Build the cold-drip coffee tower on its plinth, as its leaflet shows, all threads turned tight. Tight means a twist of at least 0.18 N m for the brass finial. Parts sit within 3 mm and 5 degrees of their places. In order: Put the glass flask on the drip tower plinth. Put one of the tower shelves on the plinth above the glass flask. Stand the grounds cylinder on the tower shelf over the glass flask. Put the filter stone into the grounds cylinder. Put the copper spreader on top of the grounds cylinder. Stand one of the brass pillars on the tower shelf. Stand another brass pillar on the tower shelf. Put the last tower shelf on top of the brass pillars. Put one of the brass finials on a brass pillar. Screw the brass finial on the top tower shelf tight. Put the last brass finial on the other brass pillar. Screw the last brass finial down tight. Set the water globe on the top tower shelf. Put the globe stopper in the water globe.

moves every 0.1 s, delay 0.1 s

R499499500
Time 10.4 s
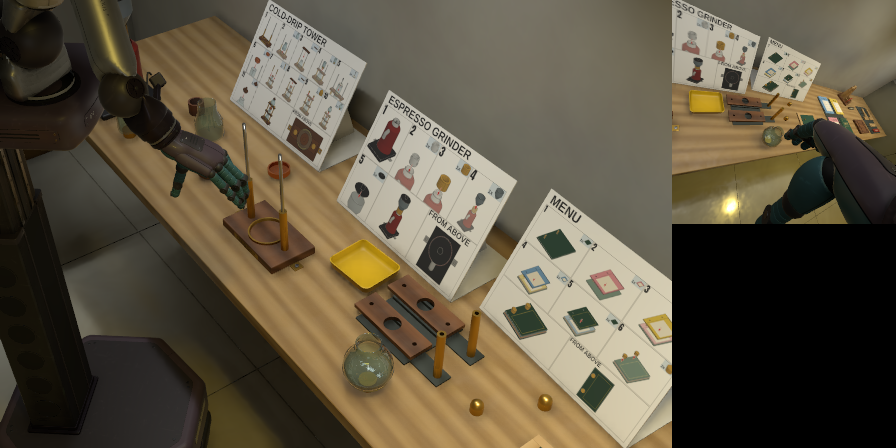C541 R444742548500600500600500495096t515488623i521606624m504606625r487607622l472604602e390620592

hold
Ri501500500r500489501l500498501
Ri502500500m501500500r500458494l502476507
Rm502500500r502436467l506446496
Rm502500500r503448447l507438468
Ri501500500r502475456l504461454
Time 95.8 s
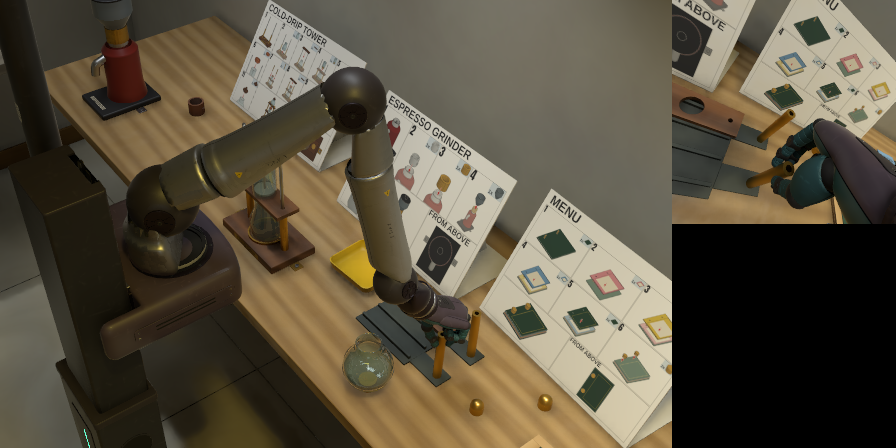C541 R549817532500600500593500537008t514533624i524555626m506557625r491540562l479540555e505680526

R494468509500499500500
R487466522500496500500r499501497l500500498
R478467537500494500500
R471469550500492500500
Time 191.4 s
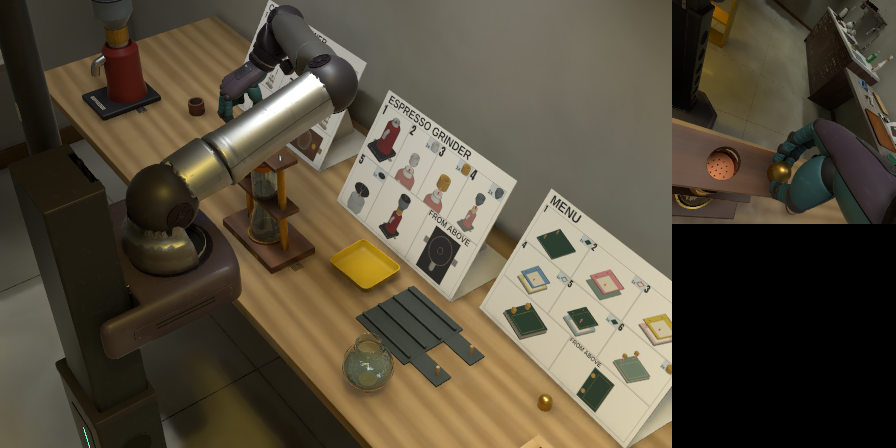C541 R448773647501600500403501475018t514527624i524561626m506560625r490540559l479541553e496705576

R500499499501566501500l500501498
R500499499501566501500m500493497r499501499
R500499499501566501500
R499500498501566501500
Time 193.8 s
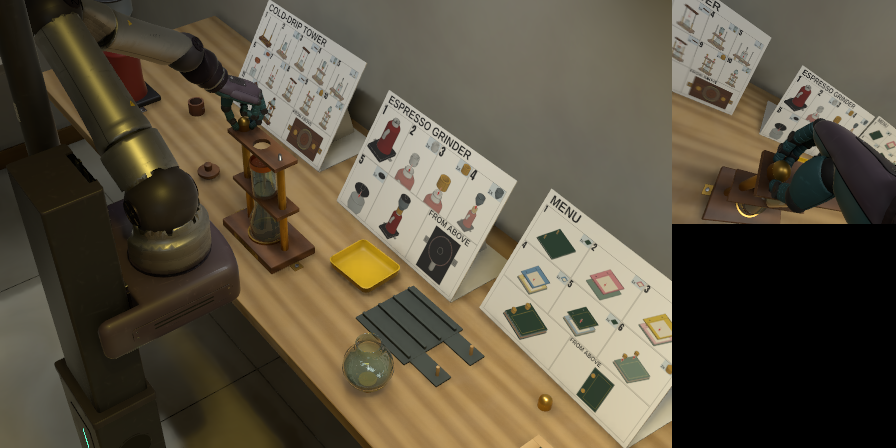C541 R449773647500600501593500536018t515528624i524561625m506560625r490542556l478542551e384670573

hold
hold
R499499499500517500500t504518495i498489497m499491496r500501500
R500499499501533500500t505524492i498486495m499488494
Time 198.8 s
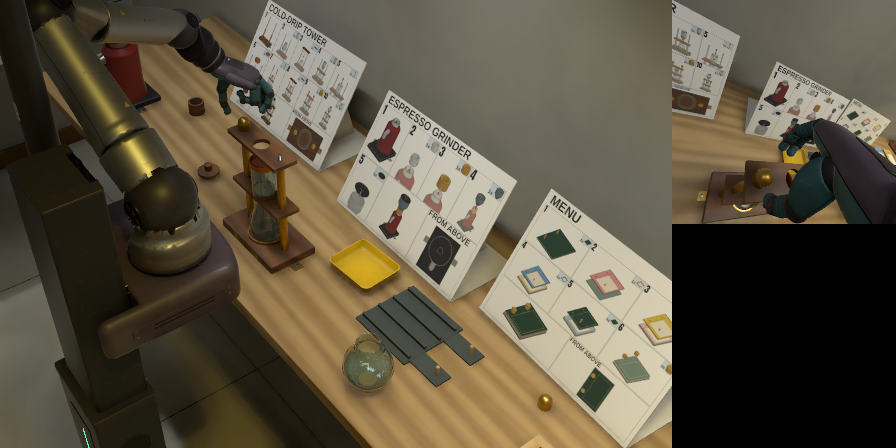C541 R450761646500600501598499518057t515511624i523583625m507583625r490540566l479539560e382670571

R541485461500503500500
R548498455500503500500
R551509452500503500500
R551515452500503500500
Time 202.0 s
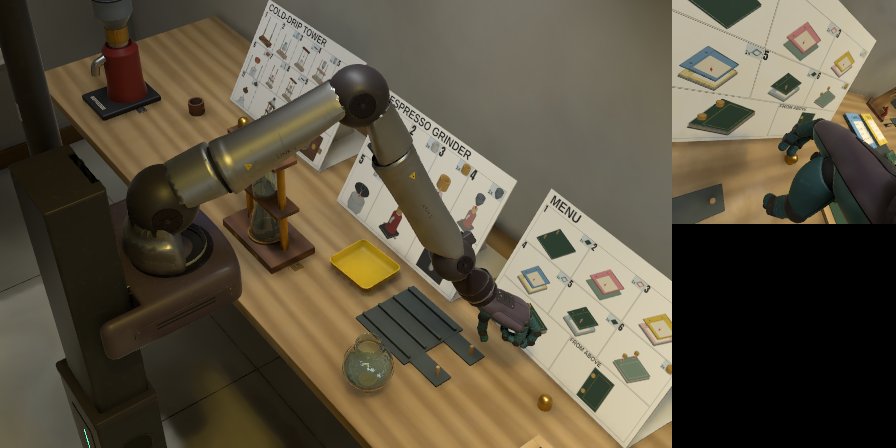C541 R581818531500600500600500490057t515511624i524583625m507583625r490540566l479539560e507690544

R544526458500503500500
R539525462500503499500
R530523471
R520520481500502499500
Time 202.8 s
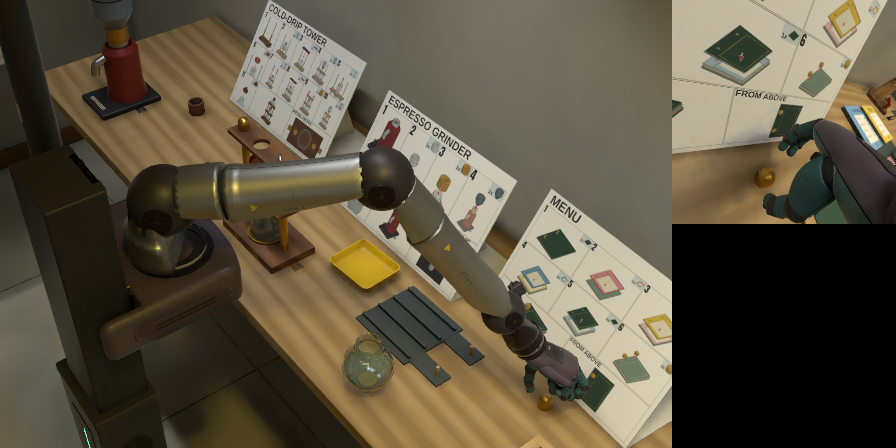C541 R600832514500600500599501486057t515511624i524583625m507583625r490540566l479539560e516711520

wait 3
R498498502
hold
R498498502
hold
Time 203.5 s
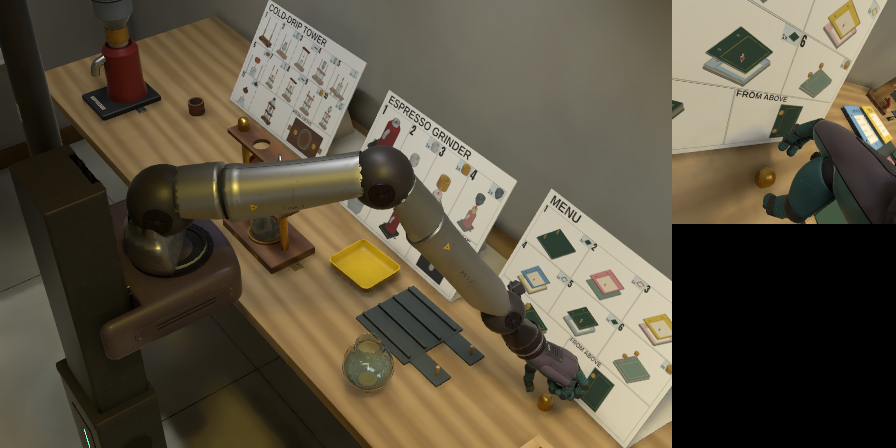C541 R600832514500600500599500486057t515511624i524583625m507583625r490540566l479539560e516711520

hold
hold
R498511500t500506500i500495500m500495500
R498522500499499500500
R498528500t500506500i500495500m500495500
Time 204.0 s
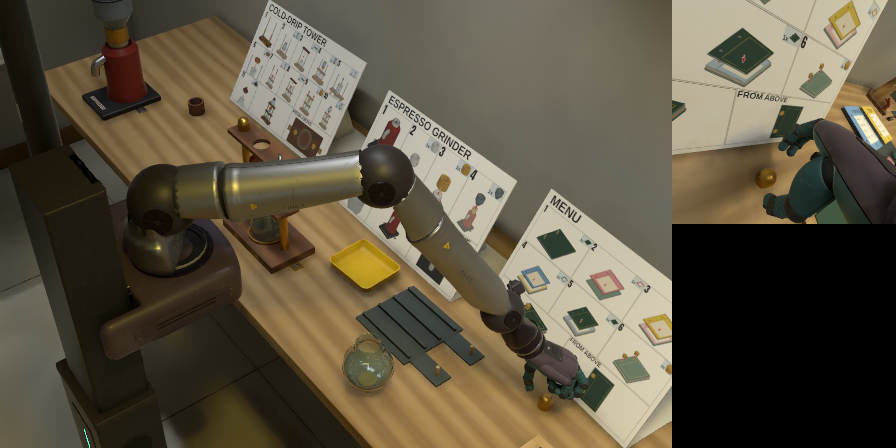C541 R599832514500600500599500486056t515511624i524582625m507583625r490540566l479539560e516712521

R498525500t500504500i500495500m500495500
R499516499t500504500i500495500m500495500
Ri500495500m500495500
R499502500t500503500i500495500m500495500
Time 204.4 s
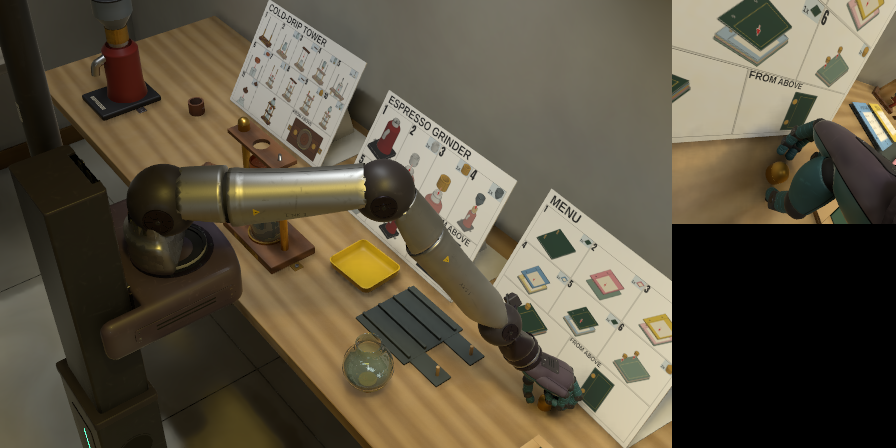C541 R599841514500600499599500487042t515518624i524575625m507576625r490540566l479539560e517719521

Rt500503500i500495500m500495500
Rt500504500i500495500m500495500
Rt500504500i500495500m500495500
Rt500504500i500495500m500495500
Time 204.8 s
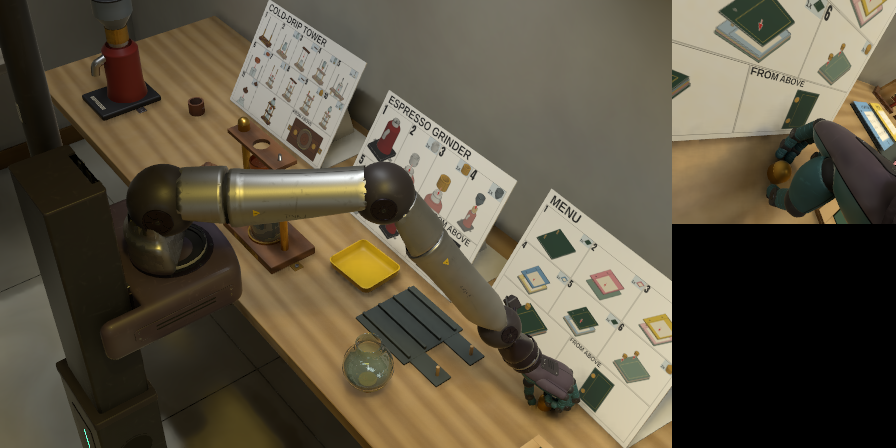C541 R599841514500600499599500487033t515521624i524569625m507569625r490540566l479539560e517720521

Rt500504500i500495500m500495500
Rt500504500i500495500m500495500
Rt500504500i500495500m500495500
Rt500502500i500495500m500495500
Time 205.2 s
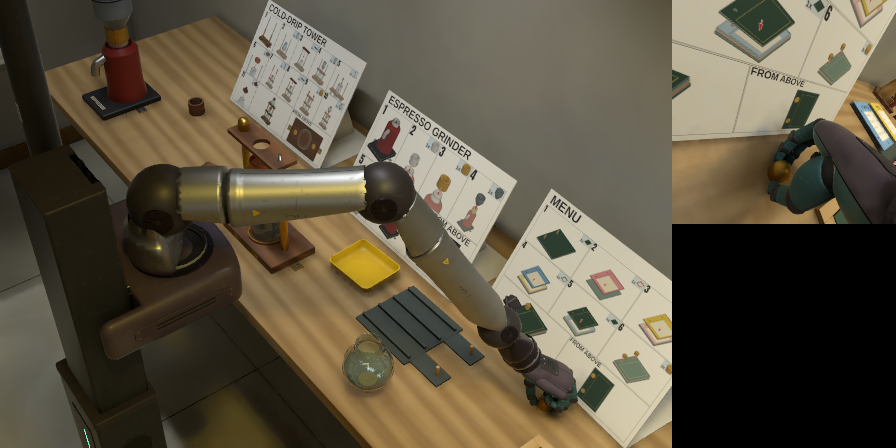C541 R599841514500600500599500487023t515526624i524563625m507564625r490540566l479539560e517720522

Rt500504499i500498499m499498499
Rt500511497i499496498m499496498r500500498l500500498
Rt501518495i499494497m499494496r500500497l501500497
Rt501518495i499493498
Ri499492498m500492497r500500497l501501497
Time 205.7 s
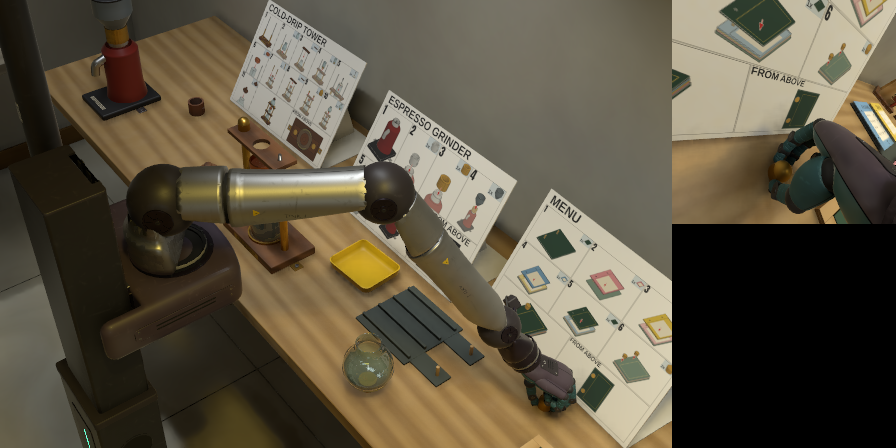C541 R599841514500600499599500487019t515527624i524561625m506562625r490540564l479539557e517720522

R499494500r500500497
R499485500t501514497i499493498m500493498l500500498
R497473502t501511497i499494498m500494498r500500497l500500498
R493462505500498500500l500500498
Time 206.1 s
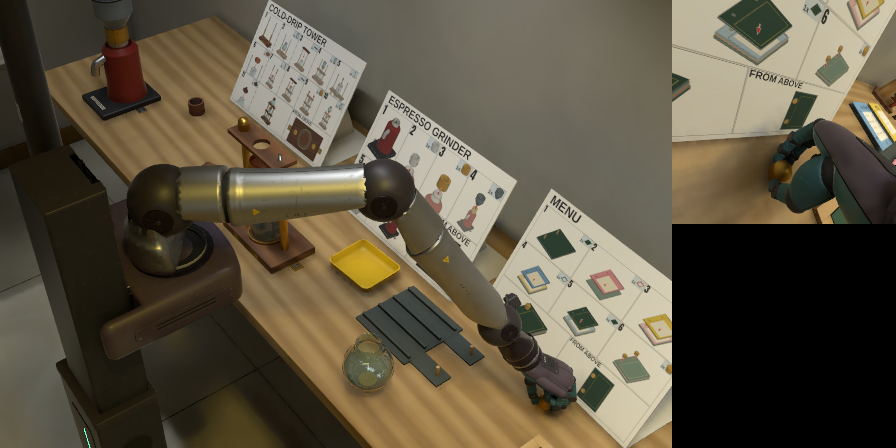C541 R599839514500600499599500486019t515528624i524561625m506562625r490540561l479540555e517719521

R485454512500494500500t501513497r500501497l500501498
R476450520500489500500t502515496i498493498m499493497l500501498
R467451527500485500500t502516496m499492497
R460455533500481500500t502517495i498492497r499501499
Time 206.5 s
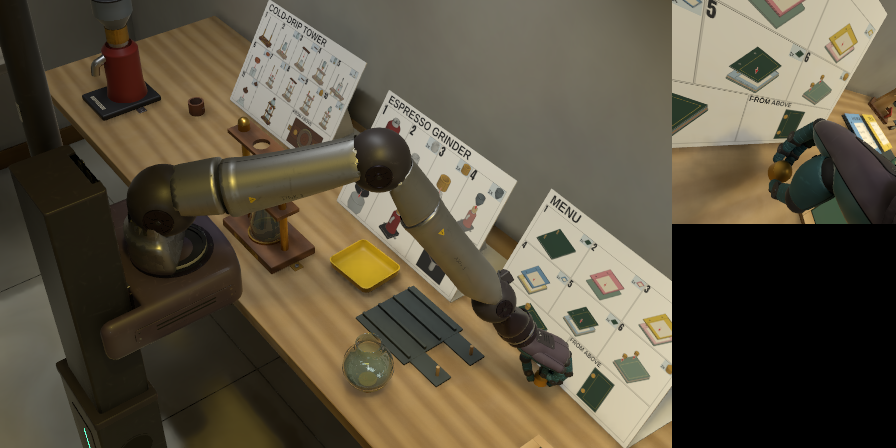C541 R594825518500600499600500494019t515528624i524561625m506562625r490541558l479541552e515704522

R456461536501478500500m500492496l500501499e479450491
R454466537501477501500e479456487
R454471537500476501500r500501499e480463482
R455474537500476501500e480468478
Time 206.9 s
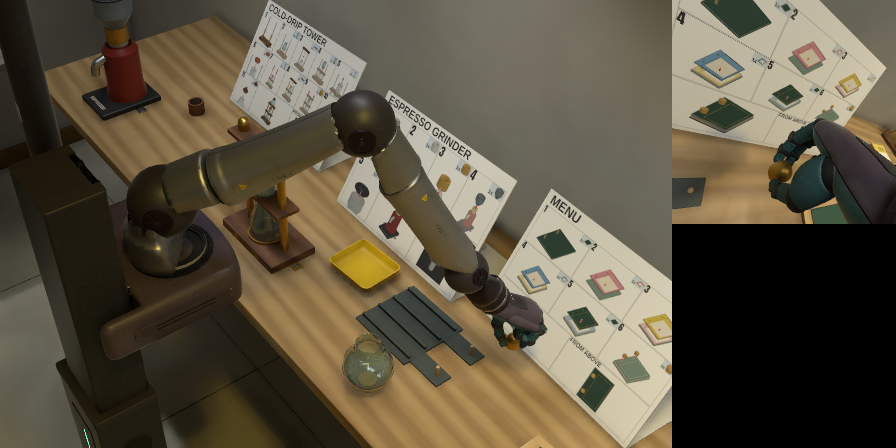C541 R580812530501600500598500518018t515528624i523561625m506562625r490541557l478542551e508687520

R456477537500475501500e482474475
R457479536501475501500
R457480536501475501500
R456481535501475500500
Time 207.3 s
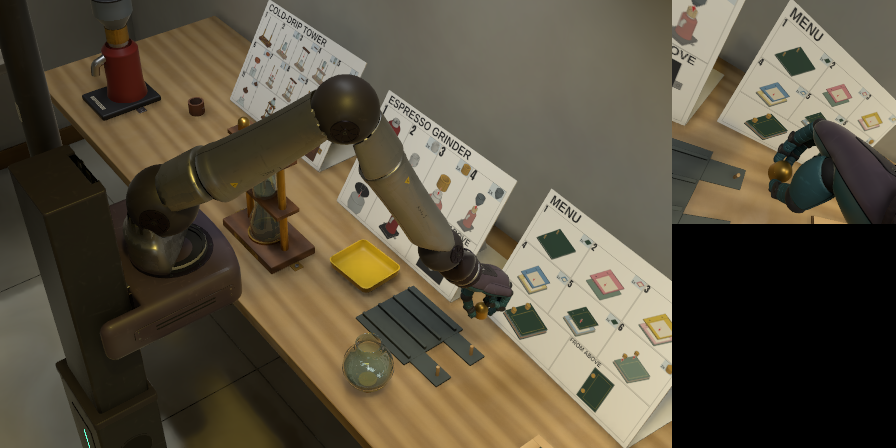C541 R566804542500600499590500544018t515528624i523561625m506562625r490542556l478542551e502676514

R456481536500475500500
R455481537500475500500
R453481539500476501500
R451480540501476501500
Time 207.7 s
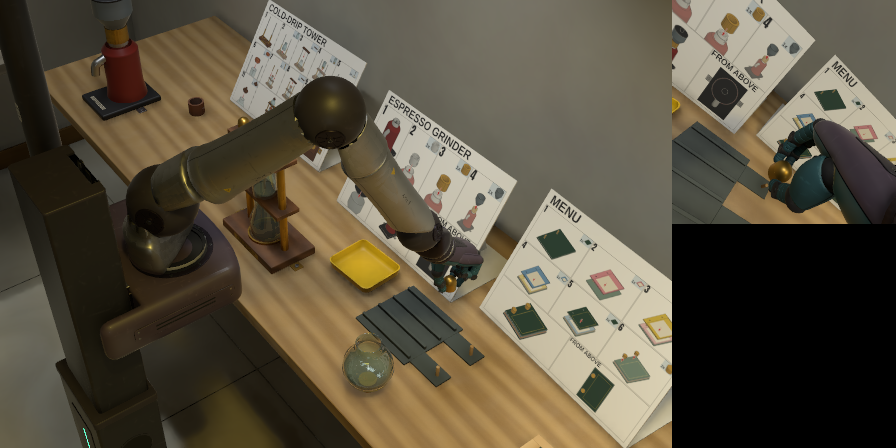C541 R551798553500600499574500568018t515528624i523561625m506562625r490542556l478542551e497672505

R450478541501476500500e490516449
R449477542501477500500e492516458
R449477543501479500500e495509476
R448478543500480500500e497502492
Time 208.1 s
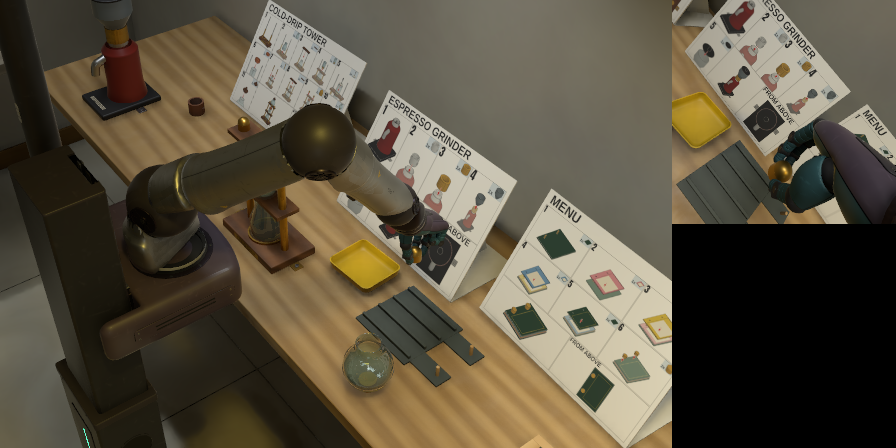C541 R535791566500600500553500585018t515528624i523561625m506562625r490542556l478542551e493674491

R447478543500482500500e498494505
R447478543500484500500e498488515
R447478543501485500500e497484523
R447478543501486501500
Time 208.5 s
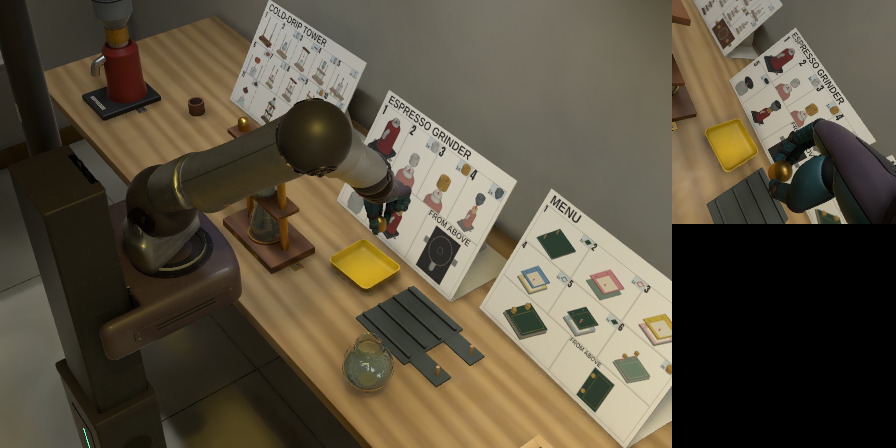C541 R518784581501600499535500594018t515528624i523561625m506562625r490542556l478542551e492672491

R447478543501487501500
R447478542500488501500
R447478542500488500500
R447478542500487500500e497487531
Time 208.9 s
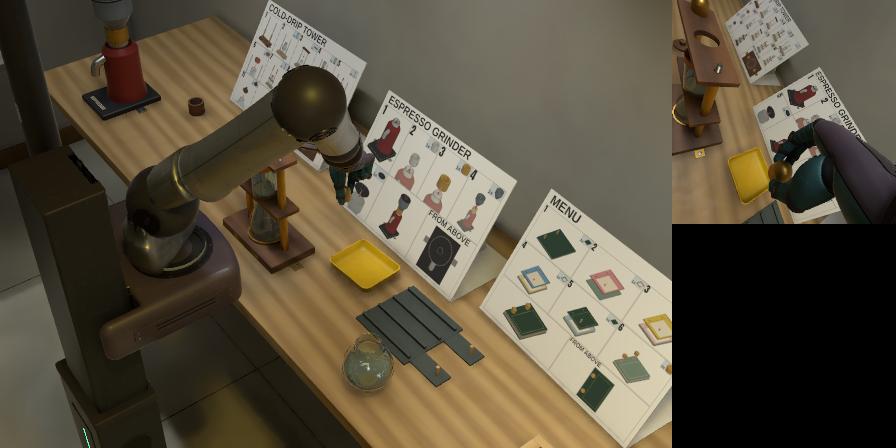C541 R500777595500600500520500598018t515528624i523561625m506562625r490542556l478542551e490666501

R448478542500487500500e501494527
R448478542500486500500t500511497i499495498m500495498r500501499
R450479540501485500500
R453481537501485500500
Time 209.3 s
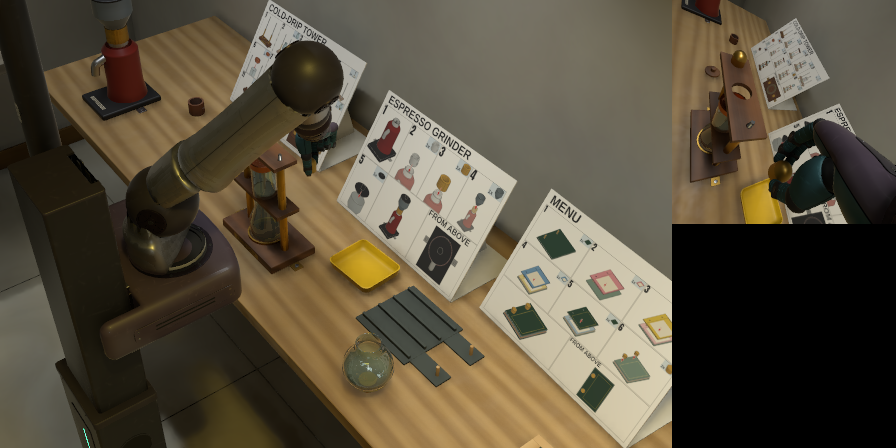C541 R483770609500600499505501600019t515528624i523561625m506562625r490542556l478542551e489662512

R461488531501487501500t501512497i499494499
R471496523500490501500
R482502514500493501500
R491502506
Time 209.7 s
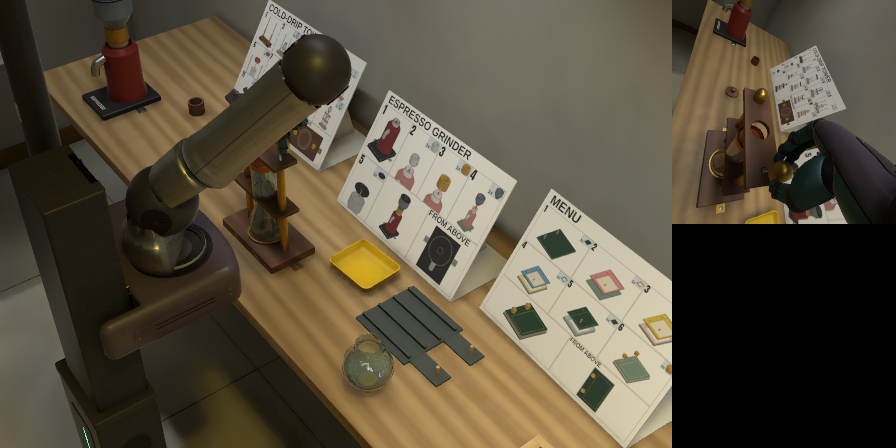C541 R471766618500600500491500600019t515528624i523561625m506562625r490543556l478542551e492664520

hold
hold
R499499499
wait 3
R500500498
Re501501498
hold
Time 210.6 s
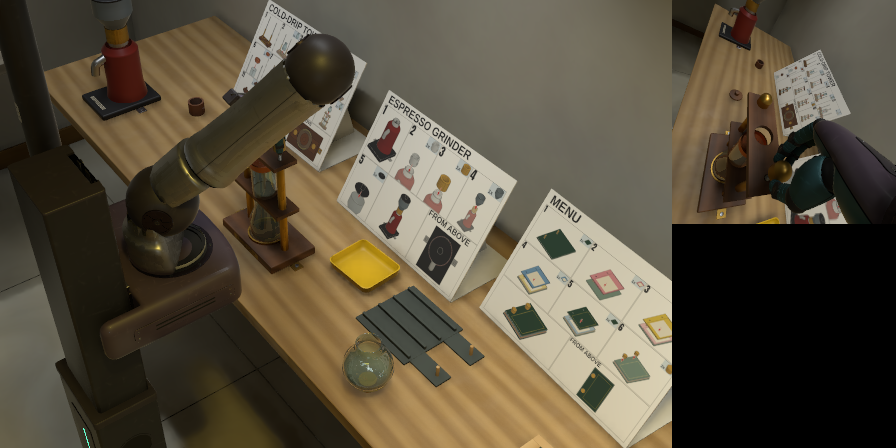C541 R469767620500600500488500599019t515528624i523561626m506562625r490543556l478542551e493665522

hold
hold
R499502498500500499500
R499506497
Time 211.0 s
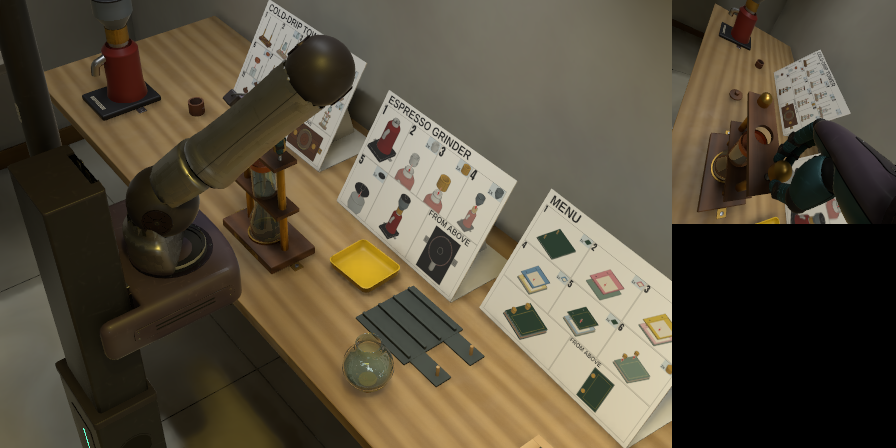C541 R469767620500600500488500599019t515528624i523561626m506562625r490543556l478542551e493665522

R499509497
R499511498
R499511499e499498511
R499510499e499498511
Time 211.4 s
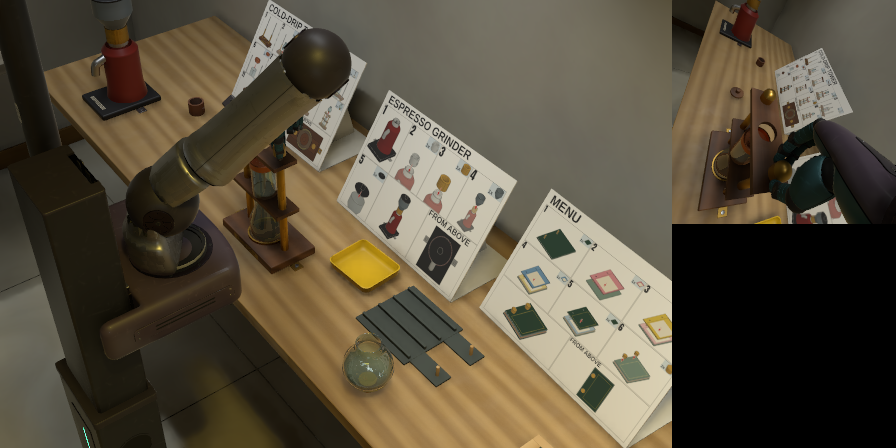C541 R469770619500600500488500599019t515528624i523561626m506562625r490543556l478542551e492664524

R499507499e499499508
Re499499504
Rt502512497i499494498m500493498
Rt502511497m500494498
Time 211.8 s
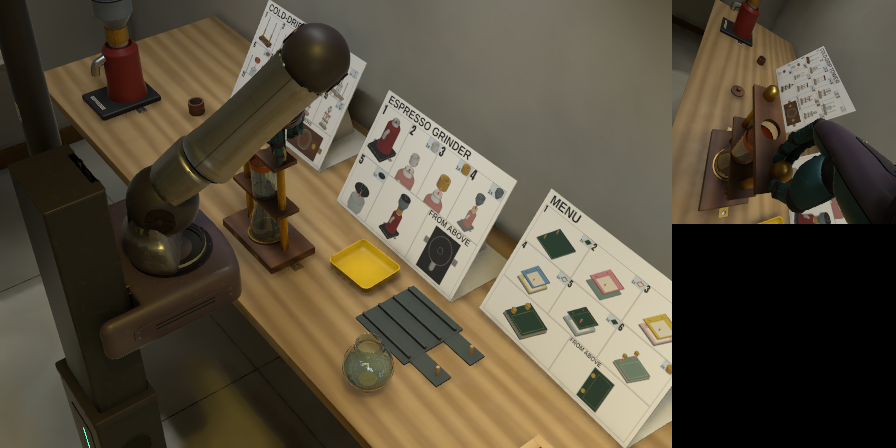C541 R469772619500600500488500599019t515528624i523561625m506562625r490543556l478542551e492663527

hold
Rt502512497m500493497
R500500498t501506499i500497499m500496499
Rt499500500i500499500m499500500
Rt500498500i500502500m500502500
Rt500496500i499504500m500504500
Rt500495500i499505500m500504500
Rt500497500m500503500
Rt499500500i500504500m500503500r500499502l500499501
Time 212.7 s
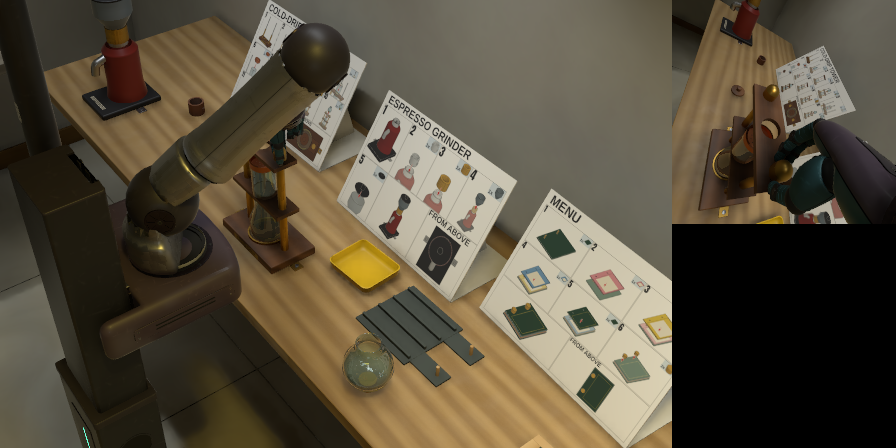C541 R469773619500600500488500599026t515524624i523565626m506566626r490543556l478542551e491663527

Rt500501500i501503500r500499504l500499504
Rr500498507l500499503
Rl501499505
Rr500499503l500500503
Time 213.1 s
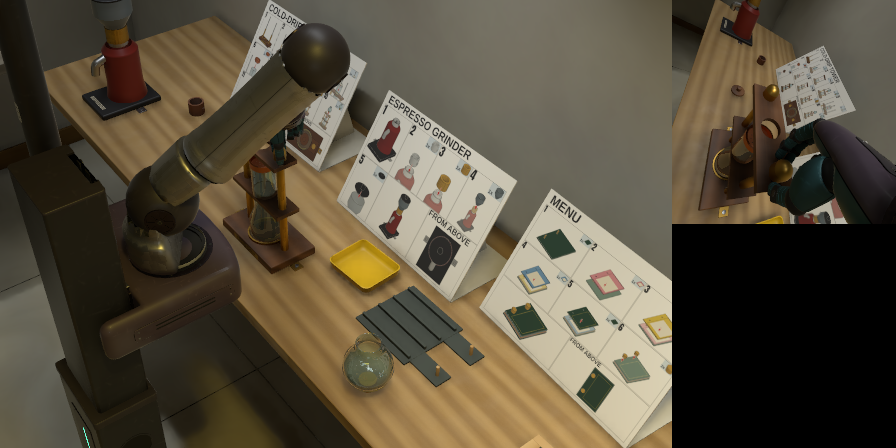C541 R469773619500600500488500599030t515524624i523569626m506569626r490541560l478541554e492663527

Rr500500502l500500503
Rr500500502l500500502
hold
Rr500500502
Rl501500501e507507496
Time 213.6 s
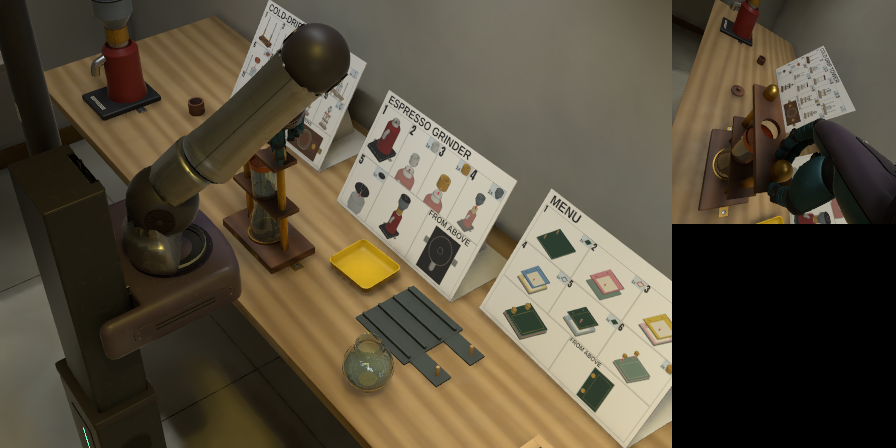C541 R469773619500600500488500599030t515524624i524569626m506569626r490541564l478540558e492663527

Re515516491
Rr500500501l500499501e522525486
Rl500499501e526530484
Re521527487
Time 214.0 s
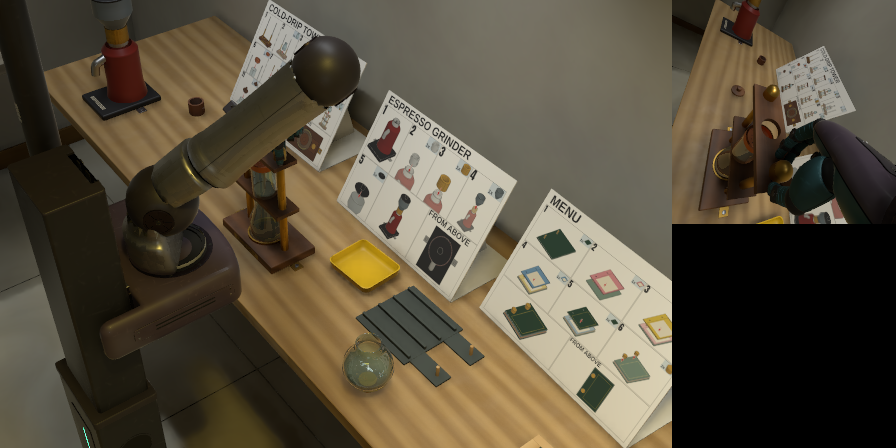C541 R469773619500600500488500599030t515524624i524569626m506569626r490541566l479540559e495667525

hold
hold
hold
hold
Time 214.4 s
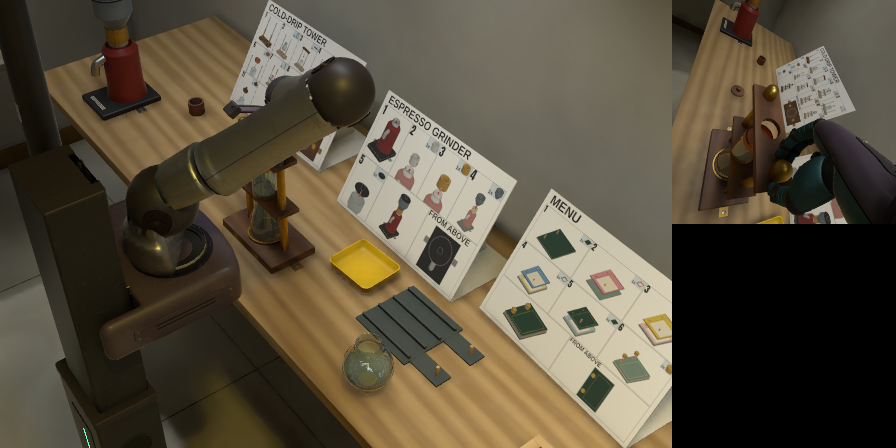C541 R469773619500600500488500599030t515524624i524569626m506569626r490540566l479539560e501674521

hold
R499499500501499500500
R499499500501497500500
R499499500500494500500e510514494
R500499499500485500500e524539486
R500499499500474500500
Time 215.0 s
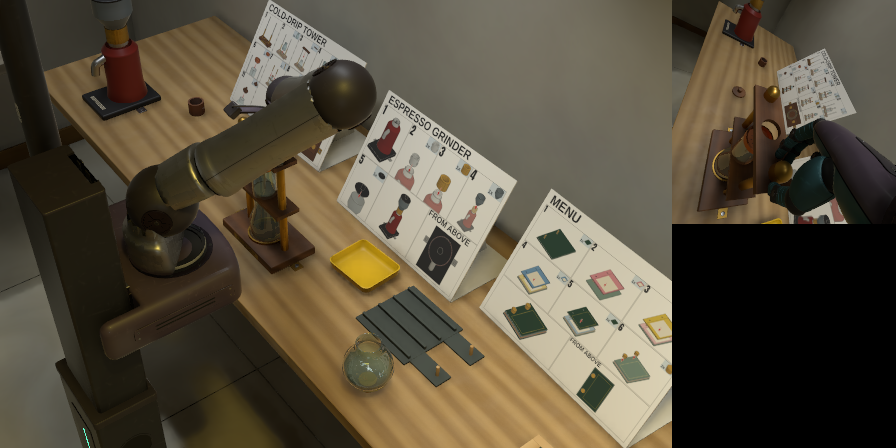C541 R469772619501600500485500599030t515524624i524569626m506569626r490540566l479539560e502675521

R500499499500462500500e537581484
R499498499500455500500
R498498499500448500500e524580510
R498499499500442500500
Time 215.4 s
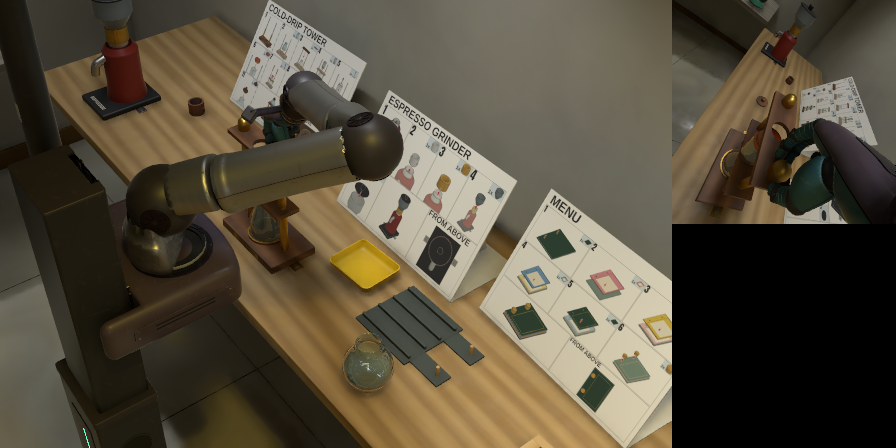C541 R469772619501600500458501591030t515524624i524569626m506569626r490540566l479539560e513698516

R498499499500437500500e510556542
R498500498500434500500
R498500498500433500500e498527561
R498500498499433500500
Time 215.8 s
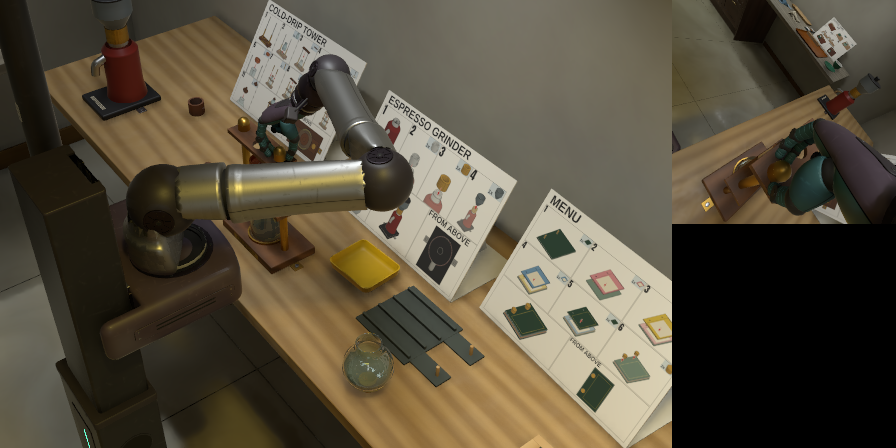C541 R469772619501600500407501537030t515524624i524569626m506569626r490540566l479539560e517718527

R499499499499434500500e489509564
R499499499499435499500e484494564
R500499499499439499500e481474556
R500499499499446498500e478458549
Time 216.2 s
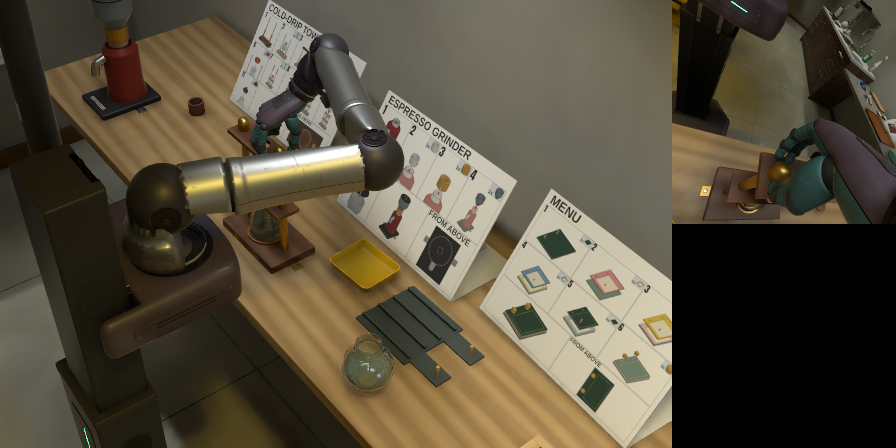C541 R469772619500600501407500463030t515524624i524569626m506569626r490540566l479539560e514722547

R500498499499460499500e481459534
R500498499500476499500
hold
R501499498
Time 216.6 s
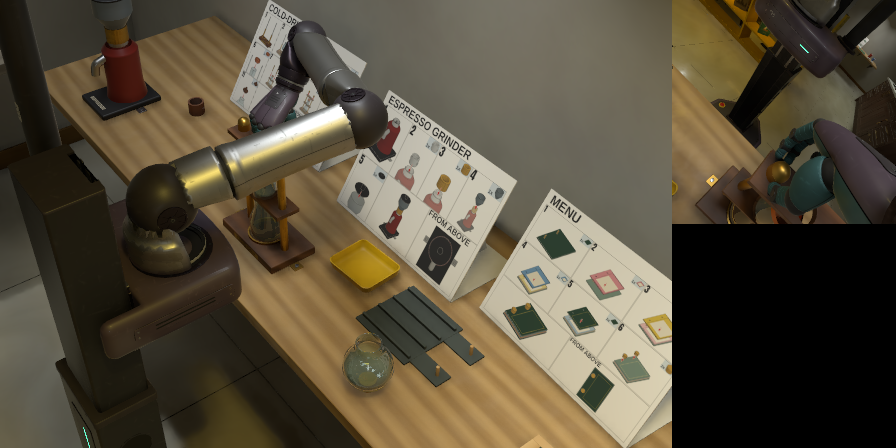C541 R468772619500600500437500422030t515524624i524569626m506569626r490540566l479539560e508710559

hold
hold
Rt500505500i500494500m500494500
hold
Rt500501500i500494500m500494500
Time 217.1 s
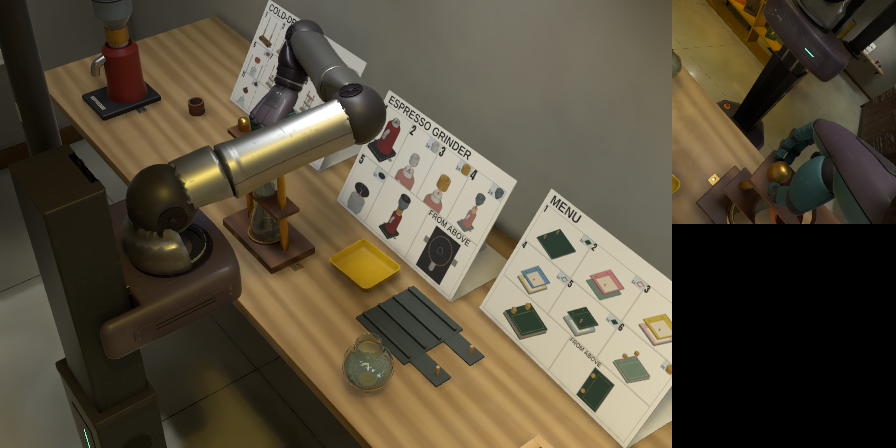C541 R469772619500600500440501420029t515524624i524569626m506568626r490540566l479539560e507709560

Rt500499500i500494500m500494500
Ri500494500m500494500
Ri500493500m500497500
Rt500505499i500498499m500498499
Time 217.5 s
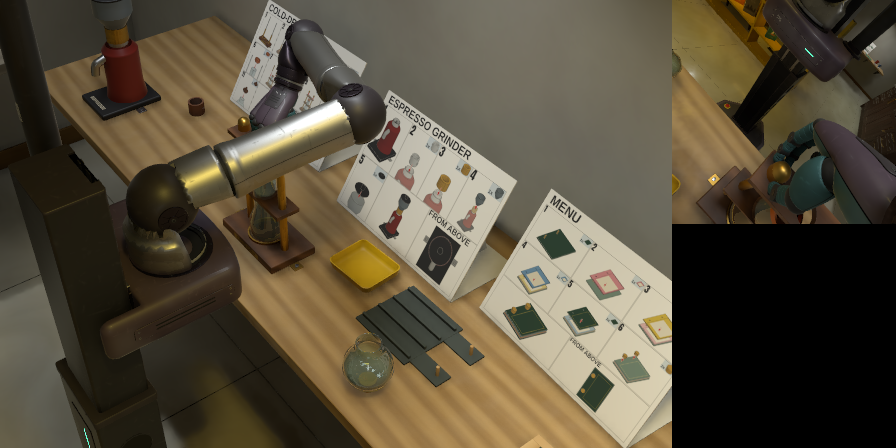C541 R469772619500600500440501420022t515524625i524561626m506561626r490540566l479539560e507709560

Rt501512498i499496498m500496498r500500498l500500498
Rt501517496i498494497m499493496r500500497l501500497
Rt501512497i499494498m499494497
R499499499500503500500i499494498r500500497l501501497e499495500
